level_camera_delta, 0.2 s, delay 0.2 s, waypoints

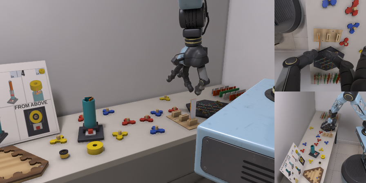R 221 260 872, 11 98 14, -49 -7 87, 14, tips 0 -20 176, 30 123 159, 0 18 178, -30 125 157. Camera 424, 0 30 96, 100 2 0

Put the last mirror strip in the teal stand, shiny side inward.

R498519499500500500499t500501500i500503497m500500500r500500500
